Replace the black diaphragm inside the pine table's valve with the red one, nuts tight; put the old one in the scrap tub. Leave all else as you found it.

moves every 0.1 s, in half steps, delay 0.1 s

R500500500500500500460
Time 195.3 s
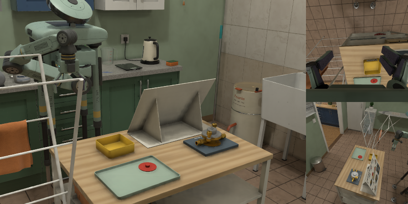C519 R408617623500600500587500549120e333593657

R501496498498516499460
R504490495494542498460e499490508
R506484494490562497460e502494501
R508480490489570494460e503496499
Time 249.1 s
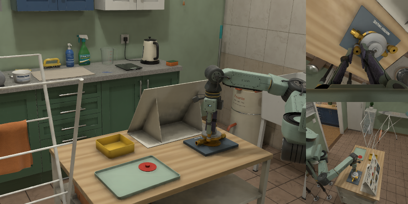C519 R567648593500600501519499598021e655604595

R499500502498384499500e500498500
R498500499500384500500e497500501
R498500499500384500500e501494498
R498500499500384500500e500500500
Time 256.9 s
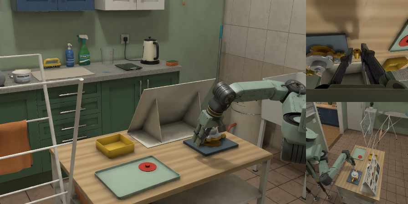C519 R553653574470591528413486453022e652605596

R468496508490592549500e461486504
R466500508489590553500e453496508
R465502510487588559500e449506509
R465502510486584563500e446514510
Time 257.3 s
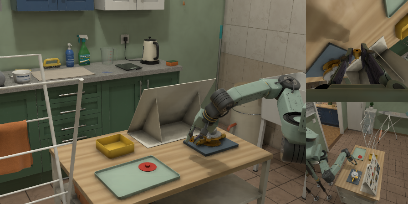C519 R545652576464581547418449525022e641602597

R466502508485580567500e442524510
R466504508486576569500e439532512
R466506508485572571500e441538512
R468508508485566573500e444516503
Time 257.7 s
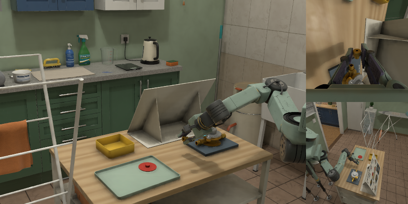C519 R538653578460569560470428562022e632606599

R472510508483562577500e449494494
R475514506483556577500e452488493
R480518504482550574500e453478489
R484520503483544572500e452478486
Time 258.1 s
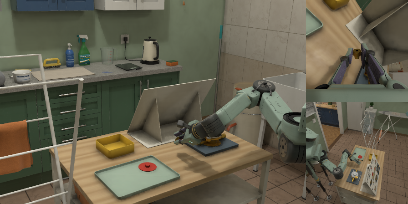C519 R532655580457553573540439569022e620607599

R489520503483540570500e456496492
R491522501483534566500e457500490
R496524501486526554500e459496489
R498524499491518541500e464494488
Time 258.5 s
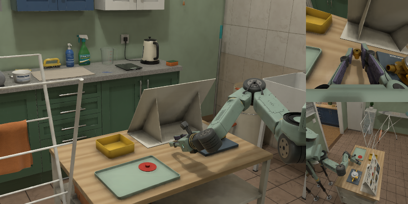C519 R529660580455540580581480555022e611605597

R500524500494510525500e472496489
R500520500e484494493
R500512500e490492492
Re493494496
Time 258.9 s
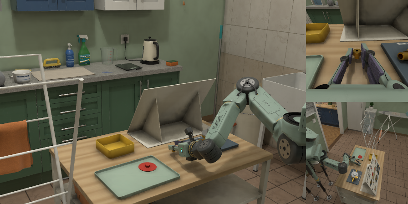C519 R529665580454534582588500548022e605604595

hold
R502500501500502500500
hold
R500500500
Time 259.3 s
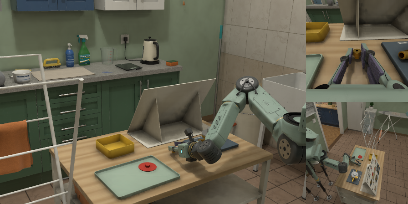C519 R529665580455534583588500548022e604603595

R500502500
R500506500
R500510500
R500512500
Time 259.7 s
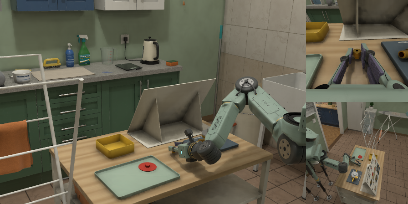C519 R529666580455534583588500548022e604604595

hold
R500500500
hold
hold
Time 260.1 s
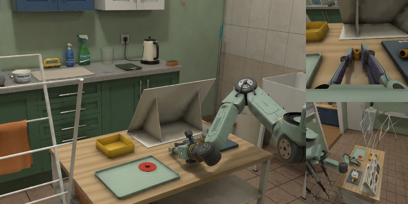C519 R529667580455534583588500548022e603604595

hold
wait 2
R500500500500500500512
hold
hold
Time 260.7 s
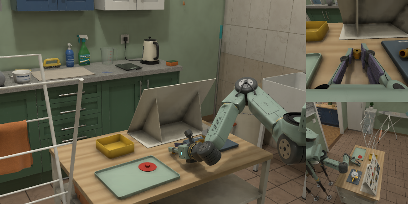C519 R529667580455534583588500548023e603604595

hold
R500496500
R500482500
R500466500495502503500
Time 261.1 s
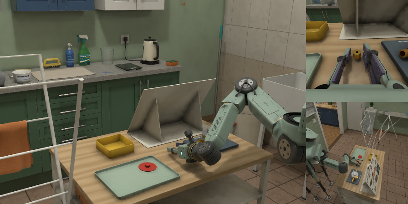C519 R529666580455534583588500548034e604604595

R502452501481506506500
R504442506467512512500
R511428512456518517500
R521420519451522520500
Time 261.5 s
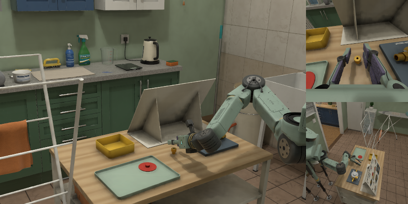C519 R529655581458545578590513541034e617602597

R535426528448528519500
R549444537446532518500e592520509
R564464548442538517500e604506498
R572478555443542515500e601514495
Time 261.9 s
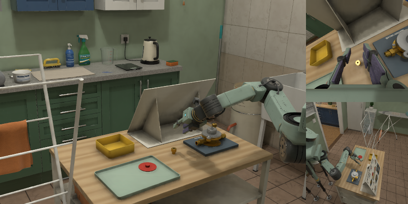C519 R538641587465569564592537511034e637605599

R578484559444546511500e592508488
R576486558445548507500e579500484
R578486559448552504500e559504486
R576488558452552499500e550486481
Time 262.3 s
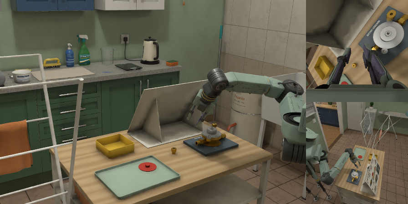C519 R554637600477589540584539463034e654607596

R576490558456552494500e543472478
R572494555461550491500e528482484
R567506551463550490500e520476483
R552520540470542490500e511474487
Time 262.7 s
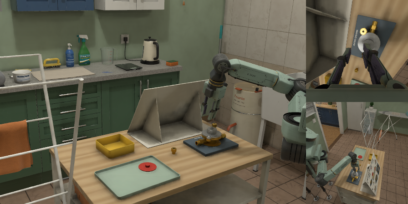C519 R569635611490598518566520428034e660603593

R534532526478534489500
R518540514484526491500
R506536506
R501522503
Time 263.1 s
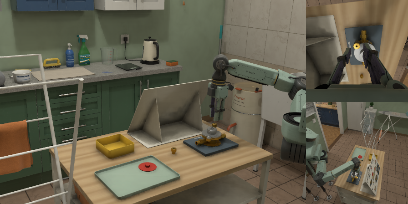C519 R577641617499600501546501411034e661601592

R500510500
R498504499500500500500
hold
hold
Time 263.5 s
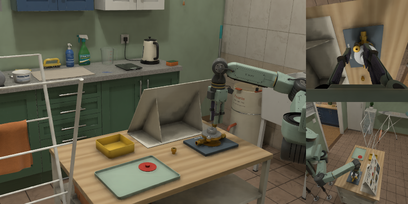C519 R577644617500600500544500410034e662603592

R500508500500532500500
R499516502500560500500
R499516502500546500500
R500512500
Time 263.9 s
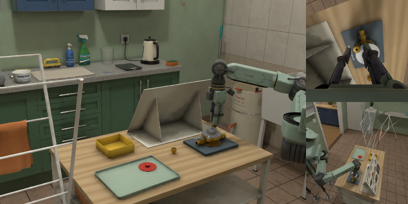C519 R577646617500600500523500403034e662601592

hold
R500502500500500500500
hold
hold
R500500500500500500466
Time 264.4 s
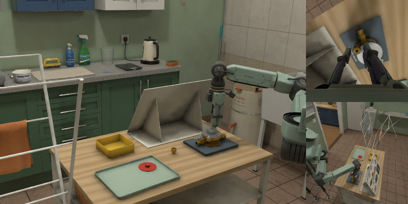C519 R577648617500600500516500401034e662601592

hold
hold
hold
hold
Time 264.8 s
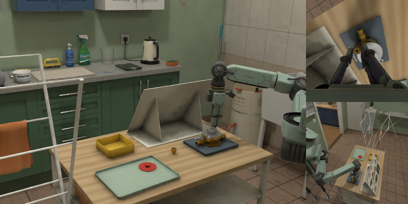C519 R577648617500600500516500401022e662601592

hold
hold
hold
R500500500500474500500
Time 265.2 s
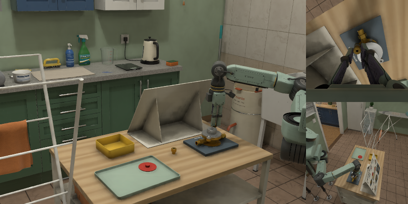C519 R577648617500600500516500401021e662601592

R500500500500428500500
R500500500500394500500
R500500500500384500500e499510504
R500500500500384500500
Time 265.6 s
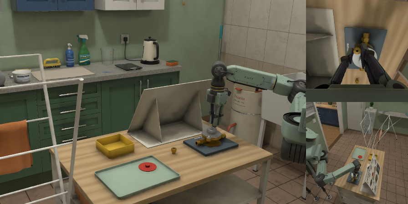C519 R577648617500600500567500426021e662605593

R500500500500386500500e499504502
R500500500500382500500e501494498
R500500500500382500500
R500500500500380500500e501496498
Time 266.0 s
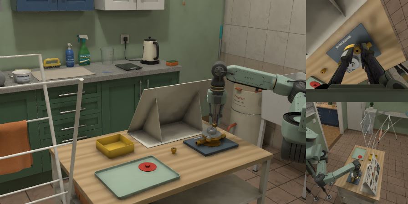C519 R577648617500600500600500503021e662605593

R500500500500384500500
R499500502500384500500e499506502
R499500502500384500500e501490496
R499500502500382500500
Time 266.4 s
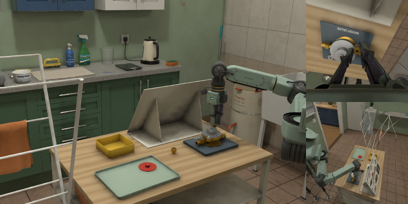C519 R577648617500600500562500578021e662606593

R499500502500382500500e500500500
R499500502500382500500e501496498
R499500502500384500500
R497500501500384500500e503496499
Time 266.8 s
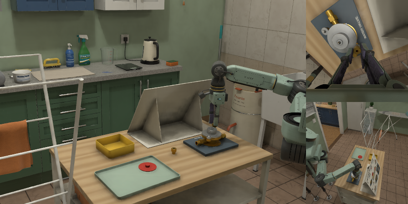C519 R577648617500600500480500598021e662605593

R497500501500382500500
R497500501499380502500e501496498
R497500501500384500500e501492496
R497500501500384500500
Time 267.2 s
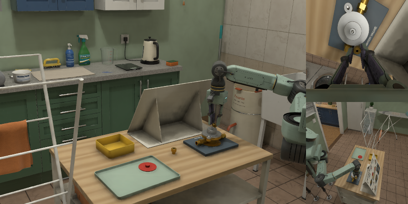C519 R577648617500600500412500547021e662605593

R498500499500382500500e500498500
R498500499500382500500e501494498
R498500499500384500500
R498500499500382500500e500500500
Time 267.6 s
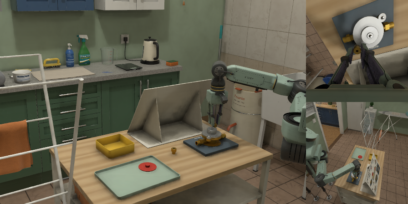C519 R577648617500600500407500462021e662605593

R498500499500384500500
R498500499500410500500
R498500499500456500500
hold
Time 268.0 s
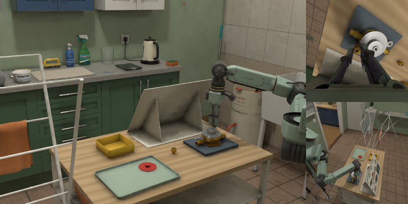C519 R577647617500600500457500410021e661607594

hold
R500500500500502500510
R500500500500502500507
hold
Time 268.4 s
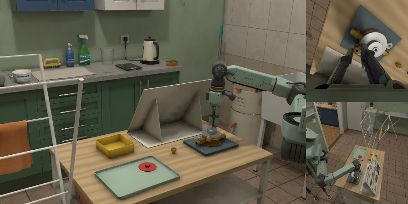C519 R577647617500600500457500410024e661607594

hold
R500500500500508500500e499490497
R500500500500550500500
R500500500500594500500
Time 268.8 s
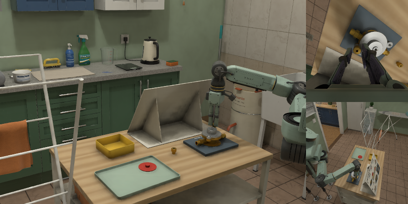C519 R577648617500600500444500417028e662605593

R500500500500616500500
R500500500500622500500
R500500500500622500500e503460484
R500500500499622502500
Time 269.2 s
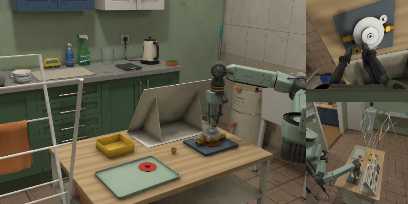C519 R577648617501600500401501490028e662598591

R500498500501620503500e504488493
R500500500500620500500
R500500500500620500500e499506502
R500498500500620500500
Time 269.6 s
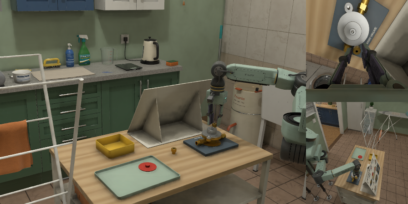C519 R577648618500600500423500563028e662595589

R500500500499620502500e502504501
R500500500500620500500e502500501
R500502500500622500500e501508504
R500500500500622500500e500498500
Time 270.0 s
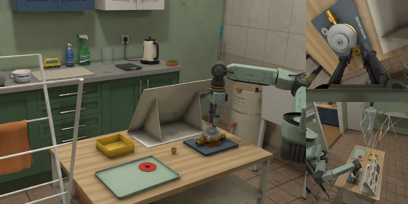C519 R577648617500600500512500599028e662596590

R500500500500622500500e502504501
R500500500502620501500e501498498
R498500499500620500500e499506502
R500500500500618500500e500500500
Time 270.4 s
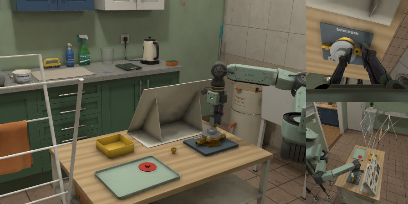C519 R577648617500600500579500562028e662596590

R500500500500622500500e498496499
R500500500500620500500e501496498
R500500500500620500500e500502500
R500500500500622500500e499504502
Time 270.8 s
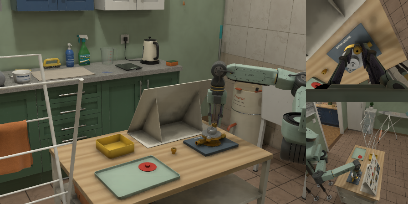C519 R577648617500600500597500477028e662596590

R500500500500620500500e499502502
R500500500500612500500e499504502
R500502500500570500500
R500500500500528500500
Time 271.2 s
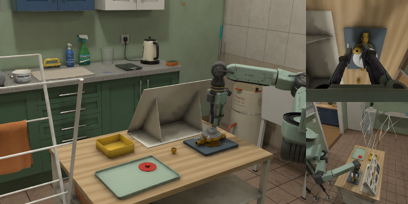C519 R577648617500600500549500413028e662597590

hold
hold
R500500500500498500490
hold
hold
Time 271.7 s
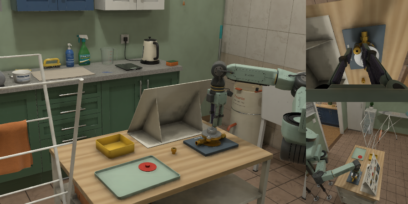C519 R577648617500600500545500411026e662596590

hold
R500500500
hold
R500500500500492500495
R500500500500450500500
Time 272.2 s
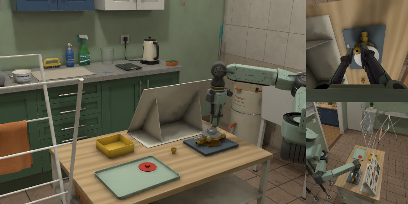C519 R577648617500600500545500411021e662596590

R500500500500406500500
R500500500500386500500
R500500500500380500500e497540516
R500500500500380500500
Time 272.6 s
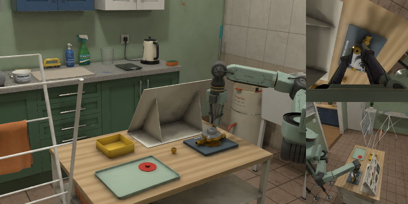C519 R577648617500600500586500450021e662601592

R500500500500380500500e499506502
R500500500500380500500
R499500502500378500500e500498500
R499500502500382500500e501494498
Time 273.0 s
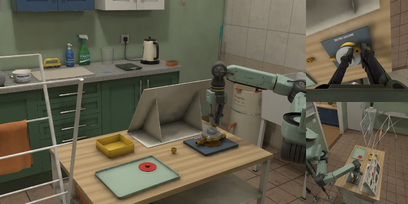C519 R577648617500600500593500537021e662605593

R499500502500380500500
R499500502500380500500e501496498
R499500502500380500500
R499500502500380500500e500500500
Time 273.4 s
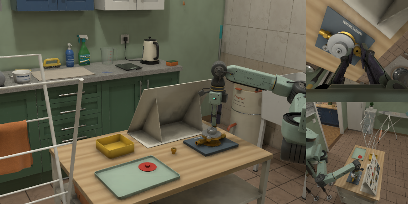C519 R577648617500600500530500595021e662605593

R499500502500380500500e501496498
R497500501500378500500e503498499
R497500501500382500500e503494497
R497500501499378502500
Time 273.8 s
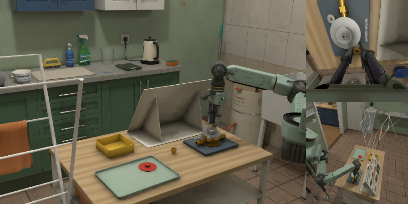C519 R577648617501600500445500583021e661605593

R497500501500378500500e503498499
R497500501500378500500e501494498
R498500499500380500500
R498500499500380500500e503498499
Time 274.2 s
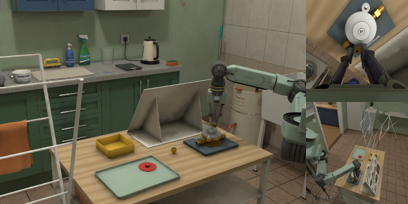C519 R577647617500600500400500497021e662606593

R498500499500380500500e500498500
R498500499500378500500
R498500499500386500500
R500500500500432500500
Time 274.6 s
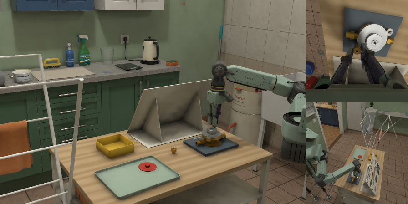C519 R577647617500600500440500420021e661608594

R500500500500474500500
hold
hold
R500500500500500500510
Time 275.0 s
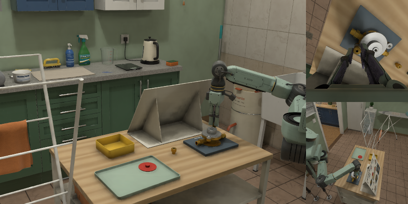C519 R577647617500600500458500409021e661609594

R500500500500500500507
hold
hold
R500500500500508500500
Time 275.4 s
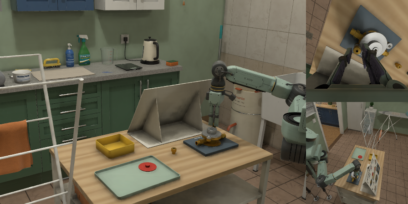C519 R577647617500600500458500409028e661609594

R500500500500550500500e502482494
R500500500500594500500
R500500500500616500500
R500500500499618502500
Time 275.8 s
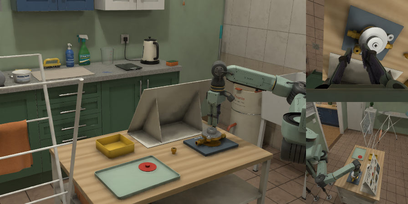C519 R577647617500600500428501430028e661606593

R500500500499618502500
R500500500500620500500e503460484
R500500500500620500500
R500500500500620500500e501478490
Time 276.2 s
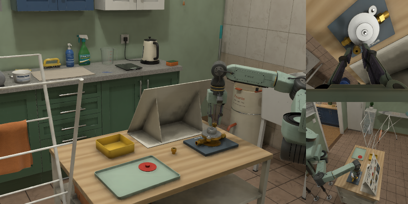C519 R577648617500600500401500512028e662599591

R500500500499620502500e501494496
R500500500499622502500e502504501
R500500500500620500500e502500501
R500500500500620500500e499504502
